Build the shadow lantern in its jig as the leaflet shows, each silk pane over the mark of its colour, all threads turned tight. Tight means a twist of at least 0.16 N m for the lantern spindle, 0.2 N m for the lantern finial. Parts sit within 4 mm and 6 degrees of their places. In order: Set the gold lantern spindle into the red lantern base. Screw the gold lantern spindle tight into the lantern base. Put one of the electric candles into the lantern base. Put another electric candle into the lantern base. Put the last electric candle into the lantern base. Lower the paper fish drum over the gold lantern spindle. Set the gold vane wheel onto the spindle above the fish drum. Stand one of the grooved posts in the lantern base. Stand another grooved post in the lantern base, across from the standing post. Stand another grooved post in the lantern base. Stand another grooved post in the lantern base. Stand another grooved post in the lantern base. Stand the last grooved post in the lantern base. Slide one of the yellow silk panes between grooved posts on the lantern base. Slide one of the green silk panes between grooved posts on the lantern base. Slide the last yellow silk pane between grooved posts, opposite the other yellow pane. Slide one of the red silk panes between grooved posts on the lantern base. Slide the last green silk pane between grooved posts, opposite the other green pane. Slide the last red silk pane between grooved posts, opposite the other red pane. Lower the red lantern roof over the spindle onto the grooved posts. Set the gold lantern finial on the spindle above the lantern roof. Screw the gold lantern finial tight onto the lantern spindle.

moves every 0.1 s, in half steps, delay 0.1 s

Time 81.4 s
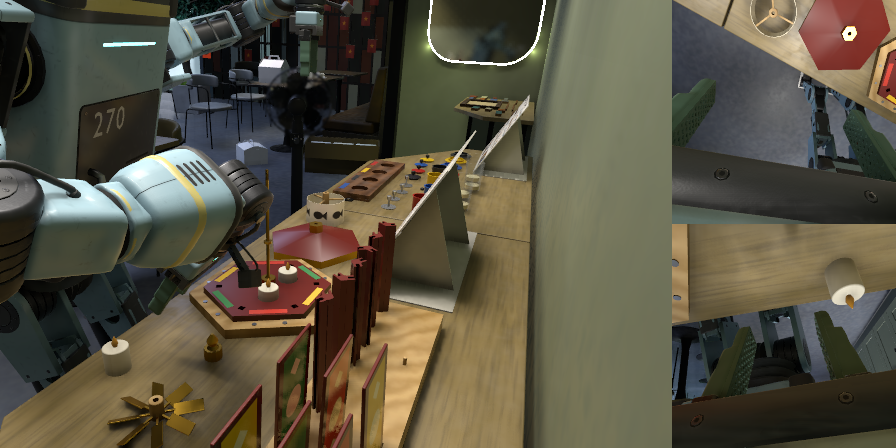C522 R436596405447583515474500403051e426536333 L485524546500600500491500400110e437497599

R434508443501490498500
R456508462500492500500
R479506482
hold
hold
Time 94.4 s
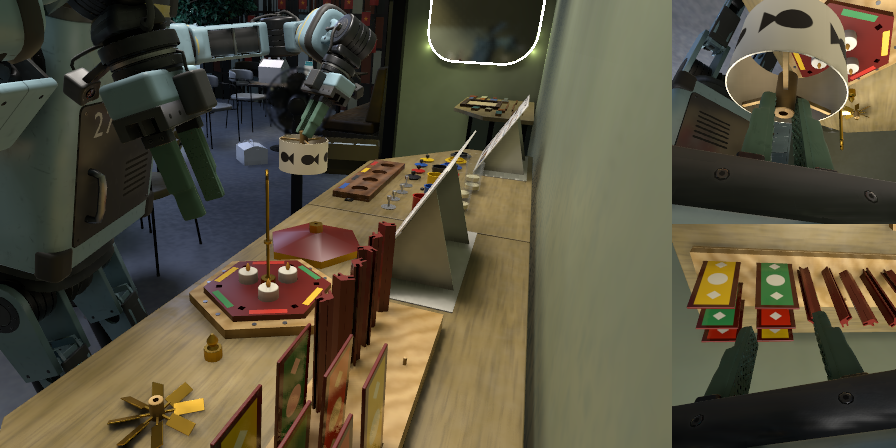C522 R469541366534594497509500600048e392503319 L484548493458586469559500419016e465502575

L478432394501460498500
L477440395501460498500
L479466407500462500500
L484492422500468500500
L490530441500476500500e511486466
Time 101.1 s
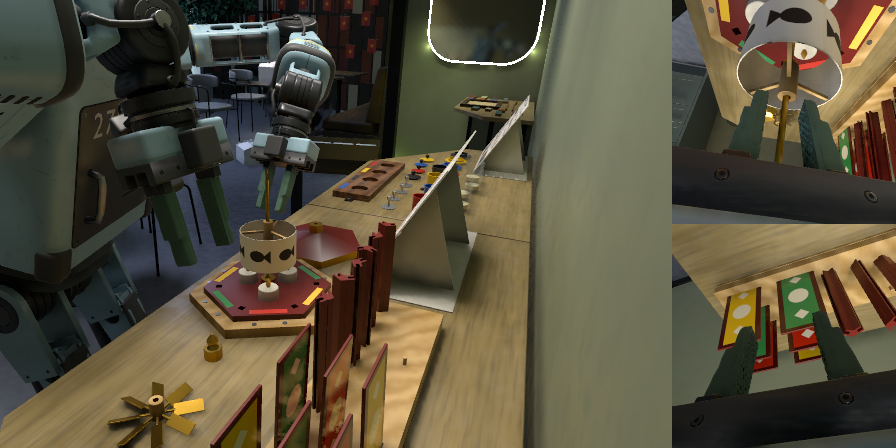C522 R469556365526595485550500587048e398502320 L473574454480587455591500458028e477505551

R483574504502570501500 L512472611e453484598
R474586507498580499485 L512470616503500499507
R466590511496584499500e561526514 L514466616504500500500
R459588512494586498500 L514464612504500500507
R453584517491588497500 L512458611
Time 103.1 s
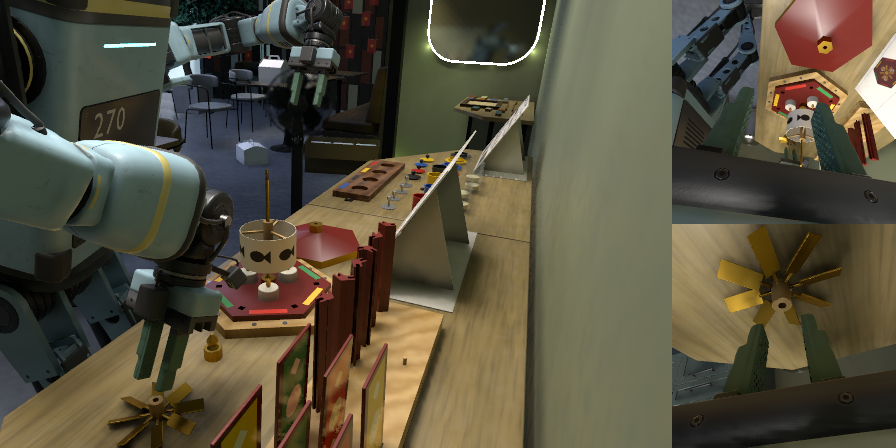C522 R447605373479591465585500447029e431518331 L483541543483591461591499459050e428505605

R503544499
R500538500
R500524500e499520502 L500498500
hold
R500500500
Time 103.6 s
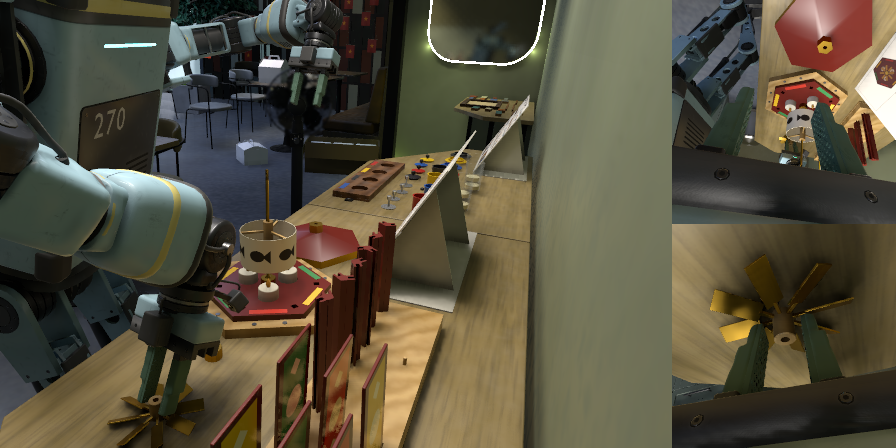C522 R447613373478591465585500447029e432523333 L483541543483591461591499459050e428505605

R498500499500500500471
R500500500
hold
hold
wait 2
R499482502500502500500
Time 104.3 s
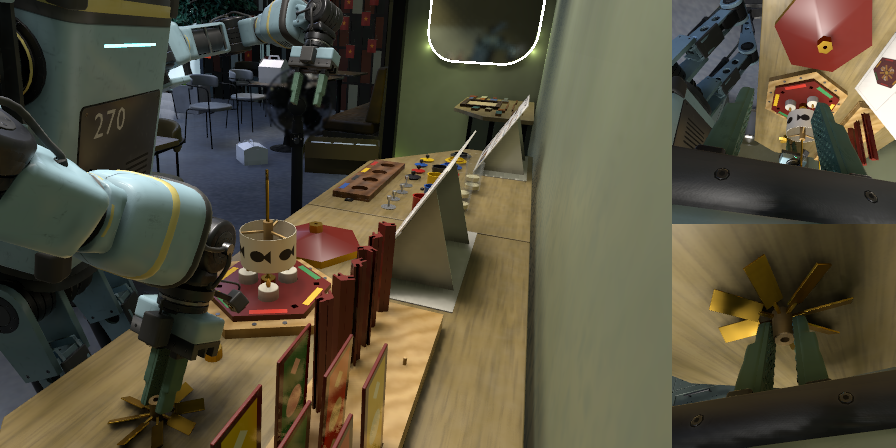C522 R447613373478591465585500447017e432523333 L483541543483591461591499459050e428505605

R502460507500506500500
R505440526500522500500
R511426545497542501500
R517412564497558503500e533468521
R519402575497568503500e536462524
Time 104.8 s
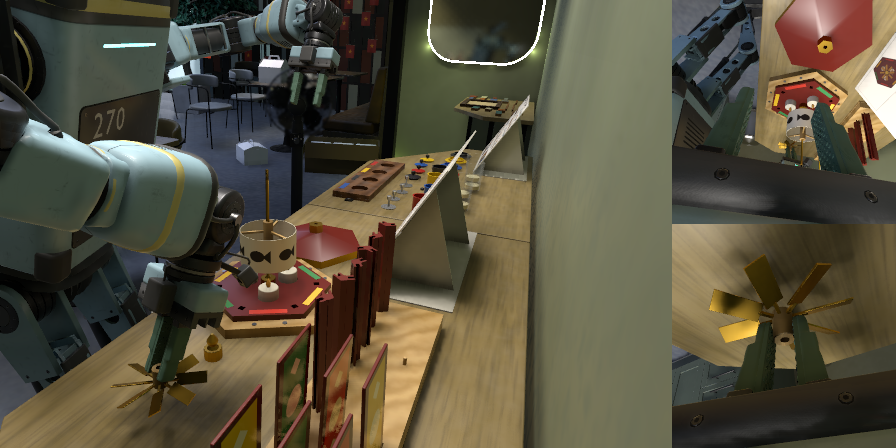C522 R449599380471591470571500430017e435517334 L483541543483591461591499459050e428505605

R522398583499574504500e533462525
R524400586499574504500e530464524
R527402587499576504500e527462525
R530406590499578504500e525460524
R533408594501578503500
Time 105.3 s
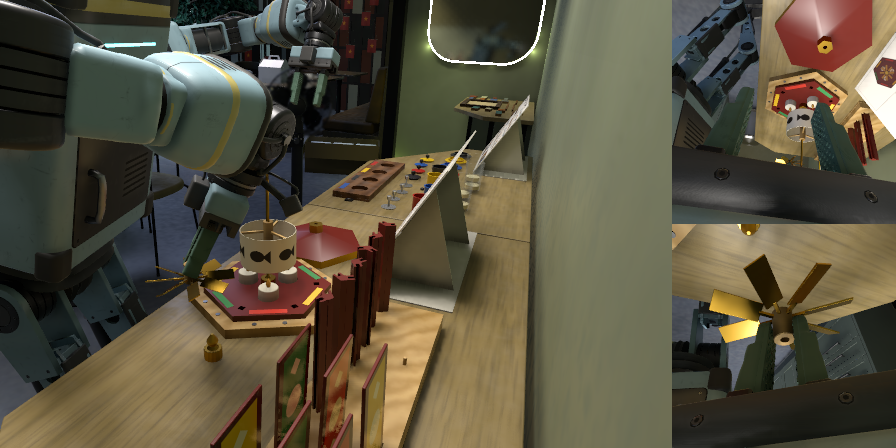C522 R455571403456590495510500401017e443506341 L483541543483591461591499459050e428505604

R535410596502578501500
R538416599500580500500
R544428604498582499500e522454534
R550448611497584497500e524452543 Le500492500
R553468609496582494500e527456548
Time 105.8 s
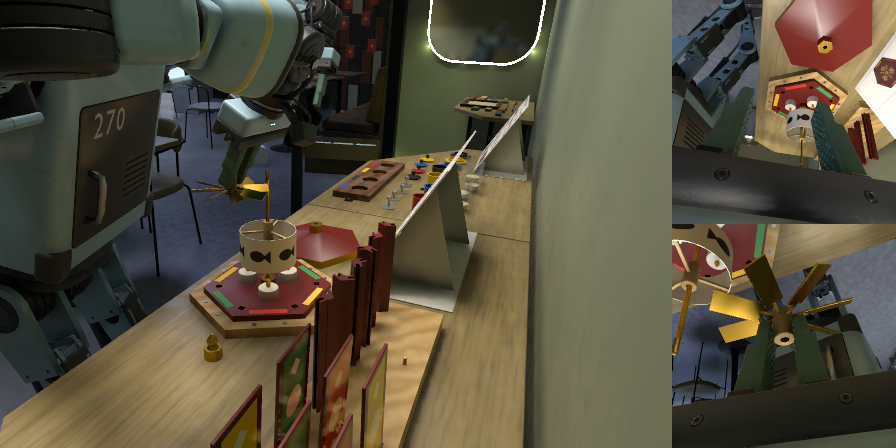C522 R464551427462589523447499415017e447497348 L483541542483591461591500459050e428505605

R545488585496566494500e523468543
R532504557498544495500e516480532
R517504528500522496500e507488515
R506504507499508497500
hold
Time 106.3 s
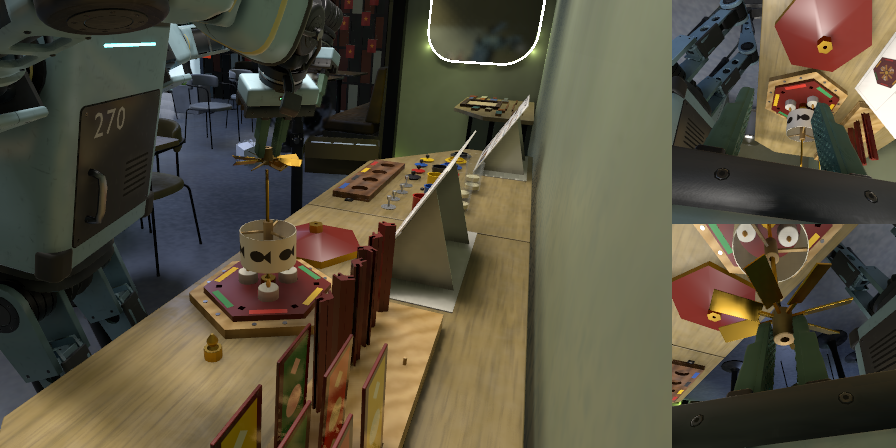C522 R474546447480591536413500451017e453489358 L483541543483591461591499459050e428504604

R501500498500500500500
R500500500
R499502504
R497504509
R496504511
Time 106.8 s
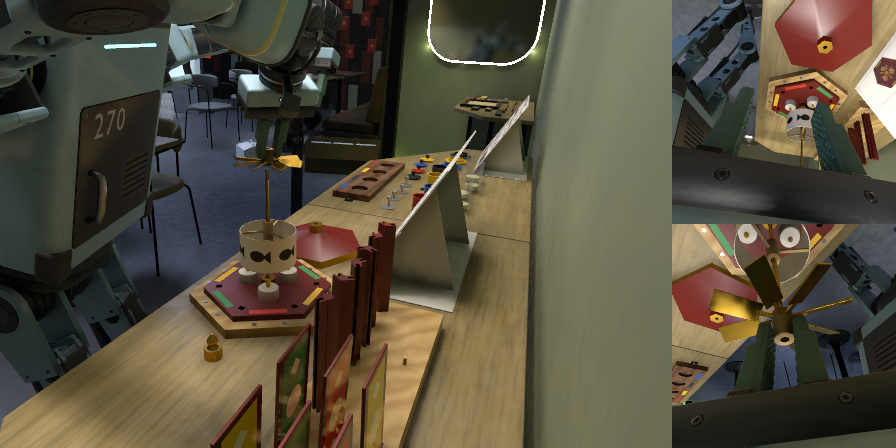C522 R473547447481591536412500452017e453489358 L483541543483591461591499459050e428505605

R497504509
R498504510
R498506510
R498506506
R499508502
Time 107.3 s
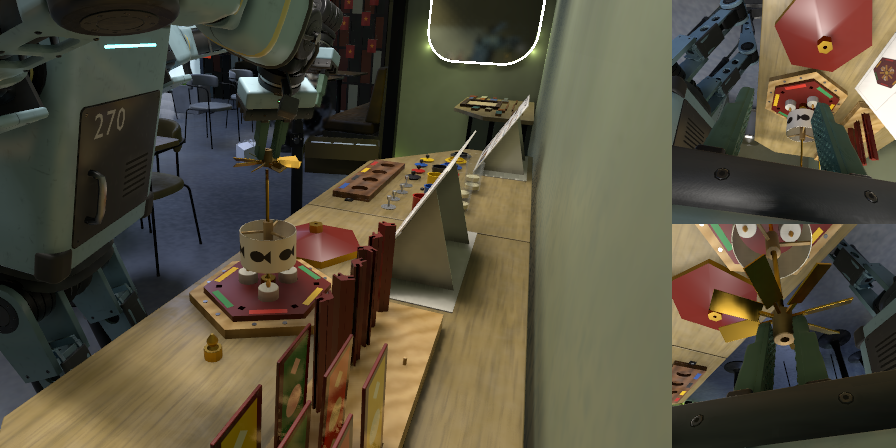C522 R473548450480591536412500452017e454489360 L483541543483591461591499459050e428505605

R500510500
R500512500
R500512500
R500510500
R500506500
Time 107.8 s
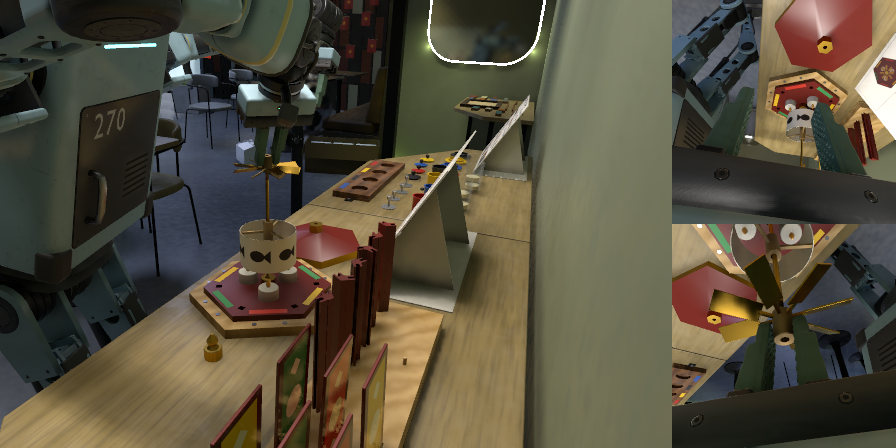C522 R473551450480591536412500452017e455491360 L483541543483591461591499459050e428505605

hold
hold
R498520499
R498544499
R500564500
